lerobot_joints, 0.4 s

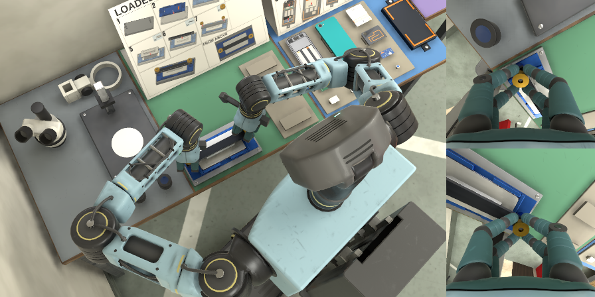R joints 36 39 -59 127 53 -106 146, 340 -118 870, 0 0 -100, 25 -97 0, 4, tips 19 -11 130, 19 9 130, -19 9 130, -19 -9 130. L joints 78 31 -97 110 75 -82 -143, 388 59 871, 0 1 -100, 72 -70 0, 5, tips 19 11 130, 19 -10 130, -19 -10 130, -19 10 130. Torso joints 712. Base. Camera 24 297 2151, 24 -24 -94, -69 -72 1
{"right_j1.pos": 36.3, "right_j2.pos": 39.3, "right_j3.pos": -58.6, "right_j4.pos": 126.7, "right_j5.pos": 53.0, "right_j6.pos": -105.6, "right_j7.pos": 145.9, "right_grip.pos": 3, "right_thumb_x.pos": 19.0, "right_thumb_y.pos": -11.0, "right_thumb_z.pos": 130.1, "right_index_x.pos": 18.6, "right_index_y.pos": 8.7, "right_index_z.pos": 130.0, "right_middle_x.pos": -18.6, "right_middle_y.pos": 9.4, "right_middle_z.pos": 130.0, "right_ring_x.pos": -18.6, "right_ring_y.pos": -9.4, "right_ring_z.pos": 129.8, "left_j1.pos": 77.7, "left_j2.pos": 30.5, "left_j3.pos": -96.7, "left_j4.pos": 110.4, "left_j5.pos": 75.2, "left_j6.pos": -82.0, "left_j7.pos": -142.7, "left_grip.pos": 5, "left_thumb_x.pos": 18.9, "left_thumb_y.pos": 11.3, "left_thumb_z.pos": 130.4, "left_index_x.pos": 18.6, "left_index_y.pos": -9.9, "left_index_z.pos": 130.1, "left_middle_x.pos": -18.6, "left_middle_y.pos": -9.5, "left_middle_z.pos": 129.8, "left_ring_x.pos": -18.6, "left_ring_y.pos": 9.8, "left_ring_z.pos": 129.9, "t1.pos": 711.9, "forward.pos": 0.0, "left.pos": 0.0, "turn_left.pos": 0.0}

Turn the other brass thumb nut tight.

{"right_j1.pos": 36.3, "right_j2.pos": 39.2, "right_j3.pos": -58.5, "right_j4.pos": 126.6, "right_j5.pos": 53.1, "right_j6.pos": -105.6, "right_j7.pos": 146.3, "right_grip.pos": 18, "right_thumb_x.pos": 18.6, "right_thumb_y.pos": -17.0, "right_thumb_z.pos": 130.7, "right_index_x.pos": 18.6, "right_index_y.pos": 17.5, "right_index_z.pos": 131.7, "right_middle_x.pos": -18.6, "right_middle_y.pos": 18.2, "right_middle_z.pos": 131.5, "right_ring_x.pos": -18.6, "right_ring_y.pos": -17.2, "right_ring_z.pos": 131.8, "left_j1.pos": 77.7, "left_j2.pos": 30.6, "left_j3.pos": -96.8, "left_j4.pos": 110.4, "left_j5.pos": 75.2, "left_j6.pos": -82.0, "left_j7.pos": -143.3, "left_grip.pos": 17, "left_thumb_x.pos": 18.5, "left_thumb_y.pos": 17.0, "left_thumb_z.pos": 131.2, "left_index_x.pos": 18.6, "left_index_y.pos": -17.3, "left_index_z.pos": 131.5, "left_middle_x.pos": -18.6, "left_middle_y.pos": -18.0, "left_middle_z.pos": 131.6, "left_ring_x.pos": -18.6, "left_ring_y.pos": 18.0, "left_ring_z.pos": 131.5, "t1.pos": 711.9, "forward.pos": 0.1, "left.pos": 0.1, "turn_left.pos": 0.0}
